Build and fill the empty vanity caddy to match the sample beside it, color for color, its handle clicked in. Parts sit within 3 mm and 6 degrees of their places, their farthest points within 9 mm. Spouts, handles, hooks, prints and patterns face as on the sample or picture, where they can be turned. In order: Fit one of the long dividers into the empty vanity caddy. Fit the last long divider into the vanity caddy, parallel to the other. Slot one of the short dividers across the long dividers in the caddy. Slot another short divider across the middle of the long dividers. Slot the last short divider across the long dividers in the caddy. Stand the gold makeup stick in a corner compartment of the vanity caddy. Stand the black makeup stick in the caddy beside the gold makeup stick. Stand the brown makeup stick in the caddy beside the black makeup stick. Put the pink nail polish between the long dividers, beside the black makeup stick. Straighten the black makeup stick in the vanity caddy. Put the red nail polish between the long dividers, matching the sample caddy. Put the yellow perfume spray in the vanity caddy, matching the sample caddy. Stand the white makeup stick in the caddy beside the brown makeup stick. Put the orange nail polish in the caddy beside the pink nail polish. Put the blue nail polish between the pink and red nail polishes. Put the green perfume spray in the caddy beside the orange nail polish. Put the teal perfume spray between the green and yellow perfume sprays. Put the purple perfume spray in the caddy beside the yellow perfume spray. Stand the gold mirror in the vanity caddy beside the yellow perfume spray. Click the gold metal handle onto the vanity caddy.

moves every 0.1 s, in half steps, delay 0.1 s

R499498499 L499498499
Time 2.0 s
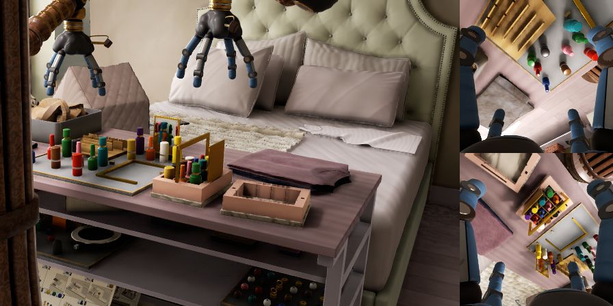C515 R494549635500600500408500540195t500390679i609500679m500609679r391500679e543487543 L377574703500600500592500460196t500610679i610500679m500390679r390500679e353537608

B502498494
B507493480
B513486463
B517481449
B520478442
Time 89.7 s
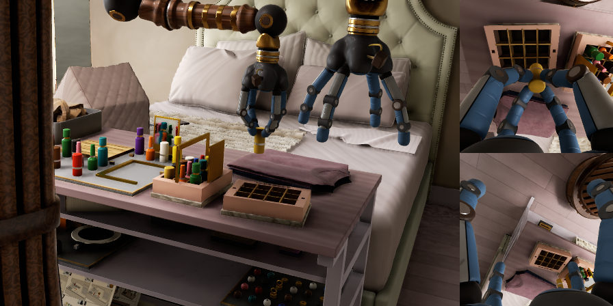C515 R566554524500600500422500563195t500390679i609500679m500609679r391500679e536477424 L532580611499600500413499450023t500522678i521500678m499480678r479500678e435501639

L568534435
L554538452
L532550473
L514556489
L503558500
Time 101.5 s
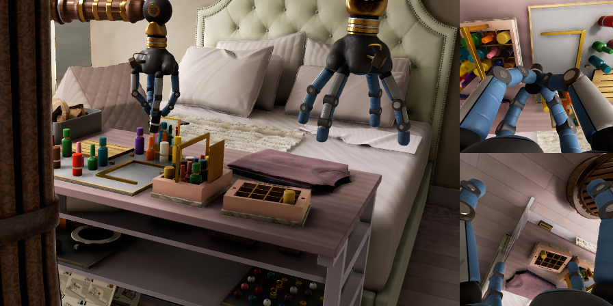C515 R566554524500600500422500563195t500390679i609500679m500609679r391500679e536477424 L456578650499600500406499466023t500513676i516503676m500471682r482503677e352507661

L609488430500492497500t500497498m499534480e622522494
L609490430500494497500t500497499i486488492e623516490
L607492429501494499500r516488491e623510484
L609492430501494499500e623504478
L609494430500494497500e622498471
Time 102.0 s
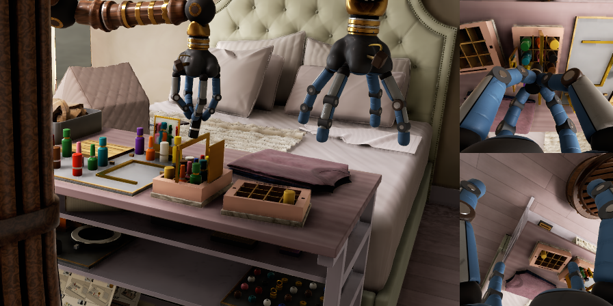C515 R566554524500600500422500563195t500390679i609500679m500609679r391500679e536477424 L487575631499600500408499460023t500513676i517503676m500470682r482503677e387511657

L609498430500492497500t500498499e620494467
L609502430500492497500e619488463
L609504430500494497500e616484457
L609506433501494496500e612480450
L603512436501494496500e606478445
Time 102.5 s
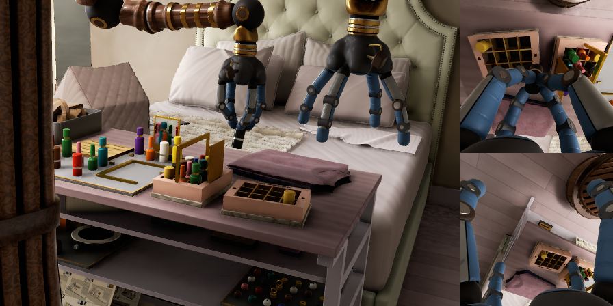C515 R566554524500600500422500563195t500390679i609500679m500609679r391500679e536477424 L517576612498600500411498453023t500513676i517503676m500470682r482503677e420507646

L592518442500494494500e590478443
L578524453500494494500e575482445
L556534469e555490453
L534548480
L514562494t500499499
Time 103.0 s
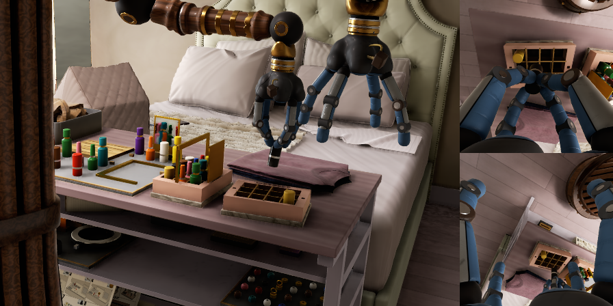C515 R566554524500600500422500563195t500390679i609500679m500609679r391500679e536477424 L537586599499600500413499450023t500513676i517503676m500470682r482503677e438504632

L501572501500500497500
L497570506
L497558506
L496540504e506504489
L496524501
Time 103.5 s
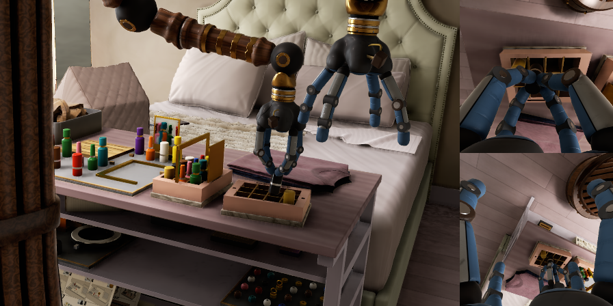C515 R566554524500600500422500563195t500390679i609500679m500609679r391500679e536477424 L537603599499600500413499450024t500513676i517503676m500471682r482503677e439508626

Lt500499500
hold
hold
L497498500r517488490
L497500500
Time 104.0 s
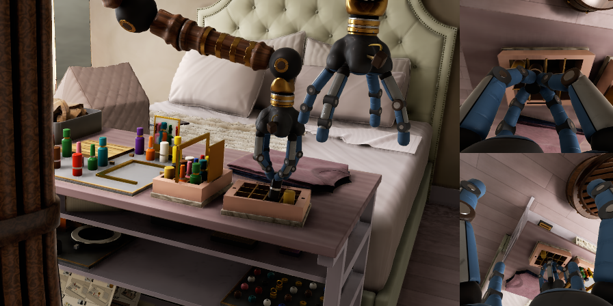C515 R566554524500600500422500563195t500390679i609500679m500609679r391500679e536477424 L537604599500600500413500450024t500513677i517503677m500471682r482503677e439508626

L494506497503500494500
L490512496504500490500
L490524496
L494532500
L499532499
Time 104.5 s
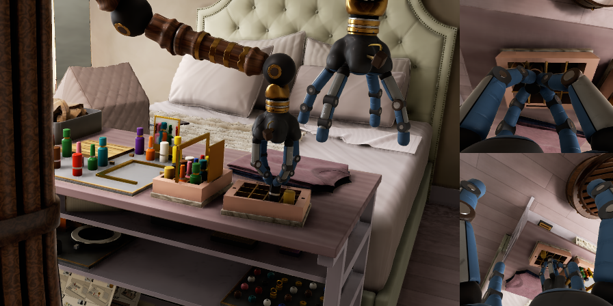C515 R566554524500600500422500563195t500390679i609500679m500609679r391500679e536477424 L536610599504600502414504450024t500513677i517503677m500471682r482503677e436511625

L499524499
L497516500
L497510500
L496506499
L496504499
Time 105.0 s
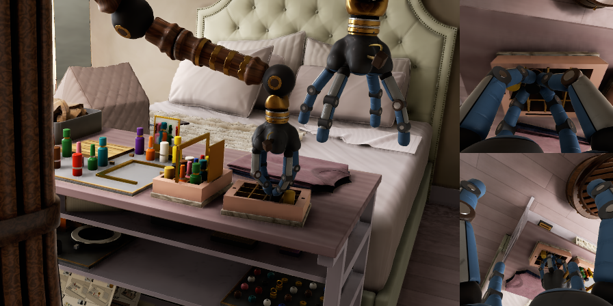C515 R566554524500600500422500563195t500390679i609500679m500609679r391500679e536477424 L537614599504600502414504450024t500513677i517503677m500471682r482503677e437512622

hold
hold
Li489496494m499527486r513496493
L497502500i496497498m500510496r504497498
Lt500501500i501500500m500499500r499500500
Lt500501500m500498500
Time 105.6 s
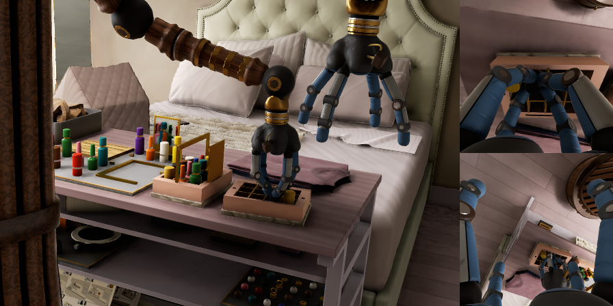C515 R566554524500600500422500563195t500390679i609500679m500609679r391500679e536477424 L537615599504600502414505450025t500514677i517504677m500470682r482504677e437512622

Lt500502500i502499500m500498500r498499500
Lt500503500i503499500m500498500r497499500
L497498500t500508500i507498500m500496499r493498500
Lt500515501i515497501m500493497r485497501
L496494501t500515502i513498502m500495498r487497502
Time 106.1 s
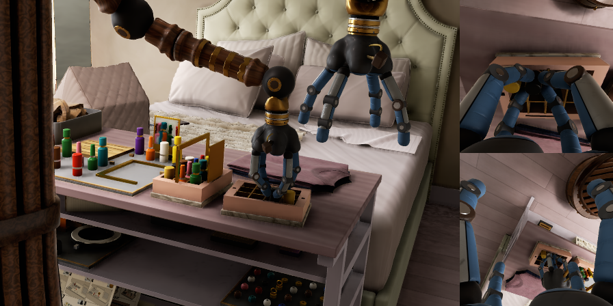C515 R566554524500600500422500563195t500390679i609500679m500609679r391500679e536477424 L537615599504600502414504450038t500522677i524502677m500465681r475502677e437513622

L494492500i509498502m500499499r492498502
L496484499t500505501m500503499
L497470500
L497448500e503484520
L496434499e500480525
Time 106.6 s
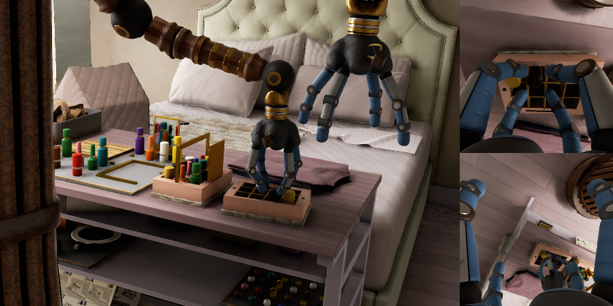C515 R566554524500600500422500563195t500390679i609500679m500609679r391500679e536477424 L537608599504600502414505450049t500533679i533500678m500465679r467500679e436511625

L492432503e497484525
L482438507e490488527
L455446520
L427456531500498500500
L405468541499498501500e417522550
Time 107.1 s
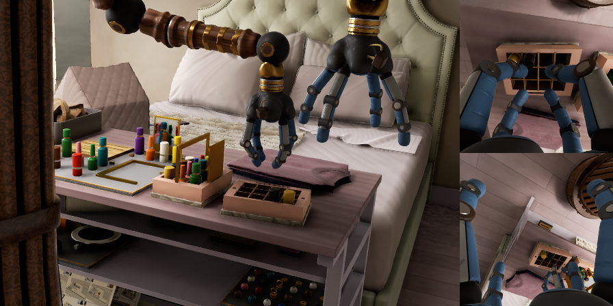C515 R566554524500600500422500563195t500390679i609500679m500609679r391500679e536477424 L528593603505600502414505449048t500533679i533500678m500466679r467500679e426512636

L391476547e407522548
L384482551500498503500e398522543
L384486551e400510547
L384492548499498504500e404488557
L383496550e403486550
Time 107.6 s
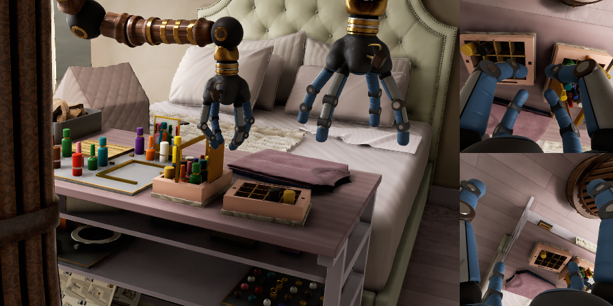C515 R566554524500600500422500563195t500390679i609500679m500609679r391500679e536477424 L498588616505600502415505448048t500533679i533500678m500466679r467500679e396516650

L383498553499498504500e395494534
L381500551499498504500e391496524
L381502551499498504500e388492519
L380504553499498504500e385484516
L377506555e385476513
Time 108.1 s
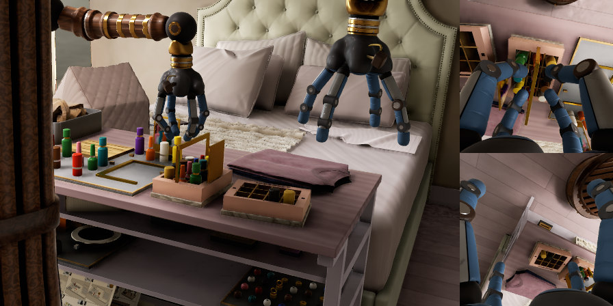C515 R566554524500600500422500563195t500390679i609500679m500609679r391500679e536477424 L466588630504600501415504447048t500533679i533500678m500466679r467500679e363513657

L376506554499498504500e384472509
L377508553e384466503
L379510554500498503500e387460497
L377512555500496503500e390456492
L377514553
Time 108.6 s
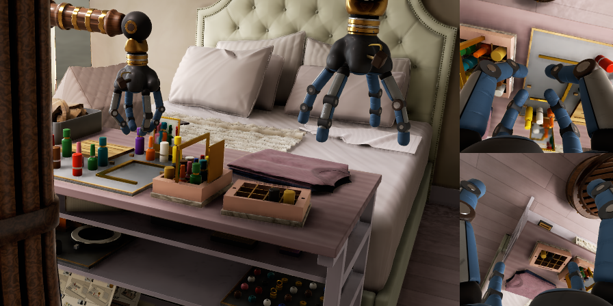C515 R566554524500600500422500563195t500390679i609500679m500609679r391500679e536477424 L434590644503600501417503445048t500533679i533500678m500466679r467500679e329503656

L379514551
L380516553499498504500
L381520551
L381522551499498501500
L384524551
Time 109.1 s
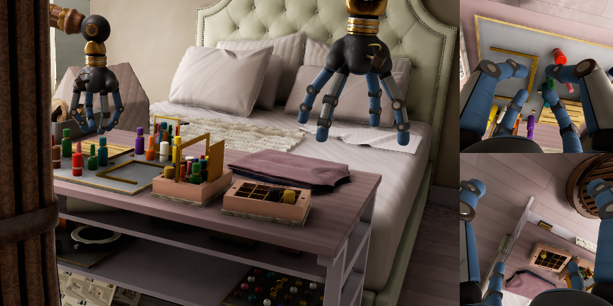C515 R566554524500600500422500563195t500390679i609500679m500609679r391500679e536477424 L401595659501600500417501444048t500533679i533500678m500466679r467500679e302490648

L388526547499498501500e439456470
L400530544e453464476
L414532536501498501500e465474479
L434532527501498501500e477488483
L449532520
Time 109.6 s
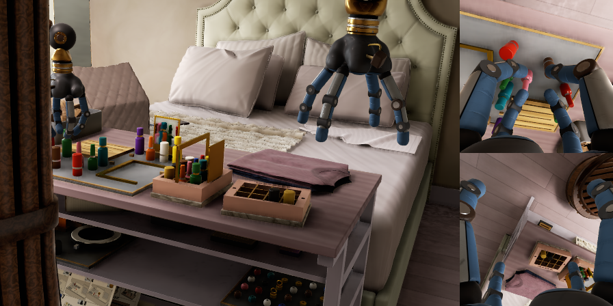C515 R565554524500600500422500563195t500390679i609500679m500609679r391500679e536477424 L376604670501600500418500443048t500533679i533500678m500466679r467500679e290482641

L468528513
L483522506
L494514500
hold
hold
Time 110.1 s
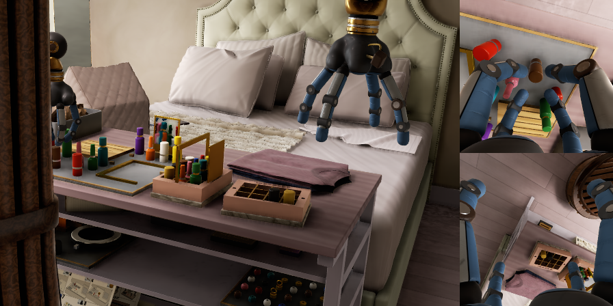C515 R566554524500600500422500563195t500390679i609500679m500609679r391500679e536477424 L371609672500600500418500442048t500533679i533500678m500466679r467500679e289483639

L499498499
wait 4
L500512500t500497500i497500500m500503500r503500500
L501526499t500495500i496500500m500505500r505500500
L501530499t500495500i496500500
L499528499t500495500i496500500m500505500r505500500
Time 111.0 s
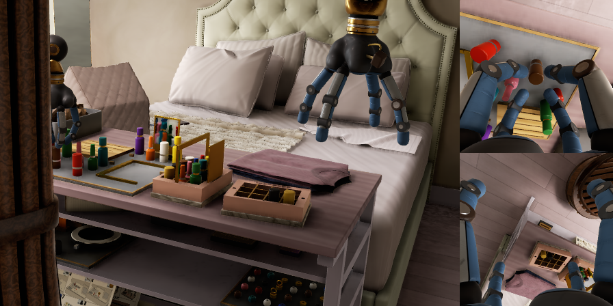C515 R565554524500600500422500563195t500390679i609500679m500609679r391500679e536477424 L372613672500600500418500442042t500530679i530500679m500469679r470500679e291486639

L499520499t500495500i496500500m500505500r505500500
L499512499t500495500i496500500m500505500r505500500
Lt500495500i495500500m500505500r505500500
Lt500495500i495500500m500505500r505500500
L499500499t500495500i495500500m500505500r505500500
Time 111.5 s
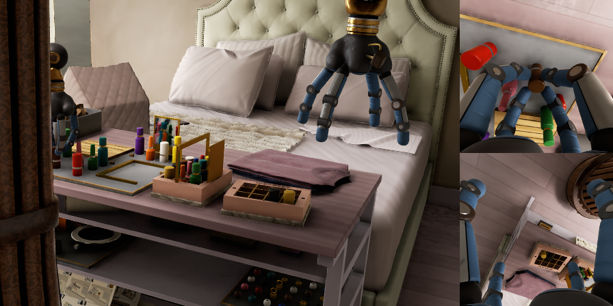C515 R565554524500600500422500563195t500390679i609500679m500609679r391500679e536477424 L372617672500600500418500442028t500523679i525500679m500475679r476500679e292488639

L499498499t500499500i495500500m500501500r506500500
L499488499t500497498i496500498m500505497r505500497
L500474500t500491495i488500494m500514493r513500493
L501454499t500485492i481500488m500521488r521500487
L507440496t500484491i478500487m500523487r522500486
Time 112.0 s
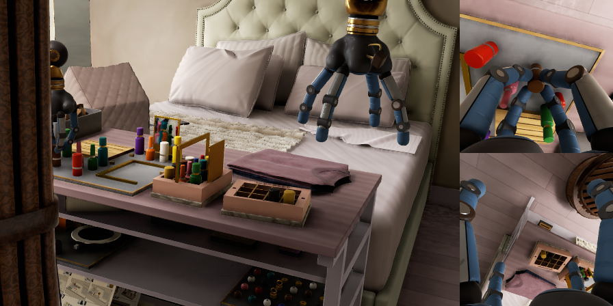C515 R565554524500600500422500563195t500390679i609500679m500609679r391500679e536477424 L372613672500600500418500442024t500521679i522500679m500477679r479500679e290485639

L530436484i479500488r522499487
L556438472
L583442462
L600448453499502501500t500486492r521500488e552518544
L609452450e567524549
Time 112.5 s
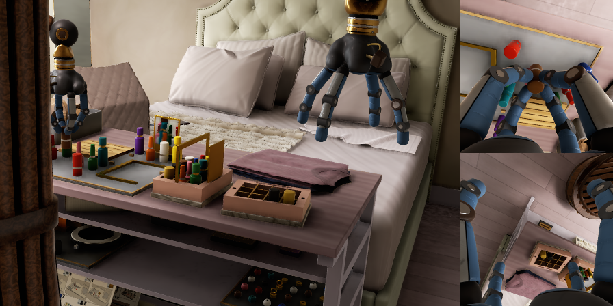C515 R565554524500600500422500563195t500390679i609500679m500609679r391500679e536477424 L387596665500600500418500443023t500520678i521500678m500478678r479500679e295484646

L612458447500502500500e575534546
L612462447
L613466446499502499500
L613468446499504499500
L613470446
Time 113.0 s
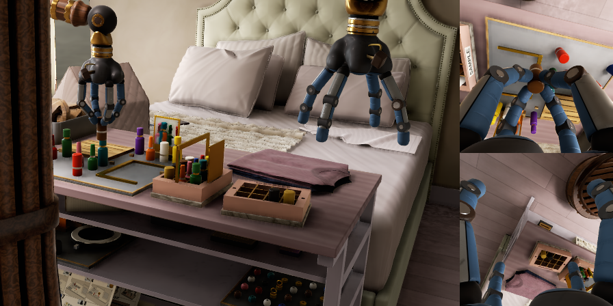C515 R566554524500600500422500563195t500390679i609500679m500609679r391500679e536477424 L418586651500600500417500444023t500520678i521500678m500478678r479500679e319495657

L614472447
L614476447501502499500e623536524
L614478447e627530519
L616478446501502499500e630528511
L613480446e632526501
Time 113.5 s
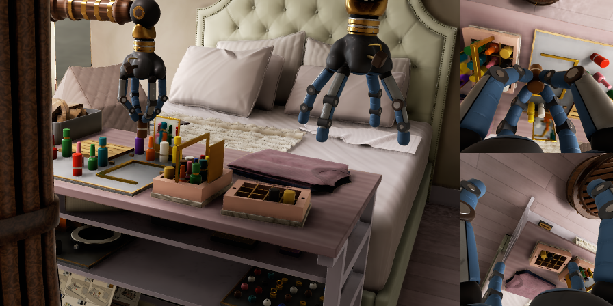C515 R566554524500600500422500563195t500390679i609500679m500609679r391500679e536477424 L450579637499600500416499446023t500520678i521500678m500478678r479500679e353505663

L613480446500502497500e629520495
L614482447500502497500e629512490
L614486447500502497500e631504484
L616490446500504497500e629498478
L614492447e626494473
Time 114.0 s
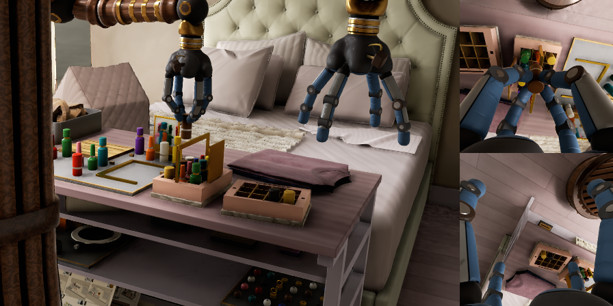C515 R566554524500600500422500563195t500390679i609500679m500609679r391500679e536477424 L483575622499600500415499447023t500520678i521500678m500478678r479500679e390507659

L614494447e623488467
L613496449500502497500e620482461
L609502453e610480457
L600510456501502496500e599480454
L585520463e580484456
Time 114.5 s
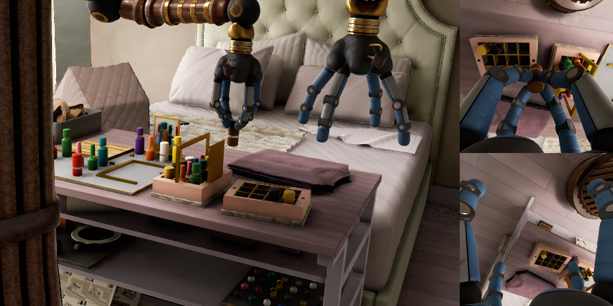C515 R566554524500600500422500563195t500390679i609500679m500609679r391500679e536477424 L514575608498600500414498449023t500520678i521500678m500478678r479500679e422503648

L566528473
L540544486
L516558496
L501572501
L497578506e499520479
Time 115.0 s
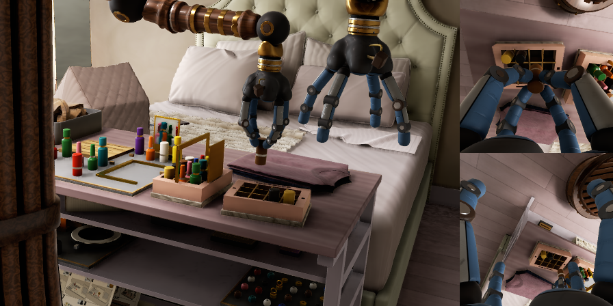C515 R566554524500600500422500563195t500390679i609500679m500609679r391500679e536477424 L527587601499600500414499449023t500520678i521500678m500478678r479500679e431505639

L496572504500502497500e501516482
L497558506e503514483
L497540503e503510486
L496524501
hold
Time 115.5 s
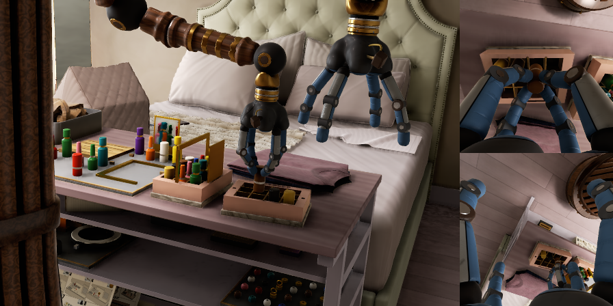C515 R566554524500600500422500563195t500390679i609500679m500609679r391500679e536477424 L527603602499600500413499450023t500520678i521500678m500478678r479500679e431509635

L496500501
hold
hold
hold
hold
L496510499i479501487m499522488r521499488
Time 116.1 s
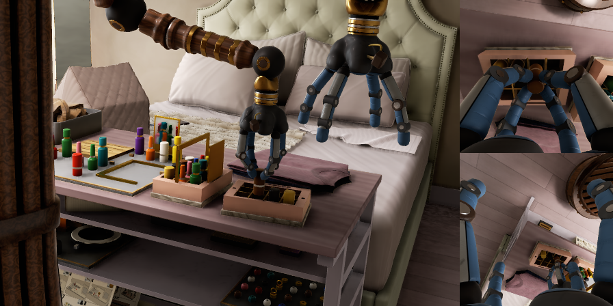C515 R566554524500600500422500563195t500390679i609500679m500609679r391500679e536477424 L527604602500600500413500450023t500520678i521500678m500478678r479500679e431509635

L496522499
L496530499
L497532500
L496532499
L497526497
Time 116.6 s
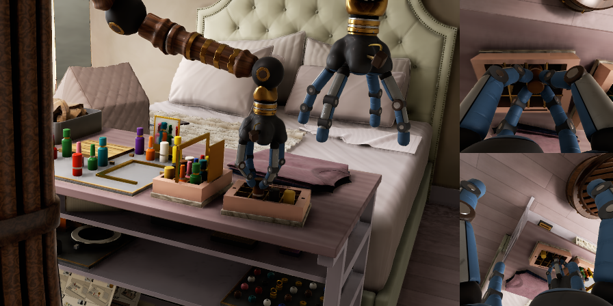C515 R566554524500600500422500563195t500390679i609500679m500609679r391500679e536477424 L527612602500600500413500450023t500520678i521500678m500478678r479500679e431511631

L497516500
L497510500
L497506500
L497502500
L497500500
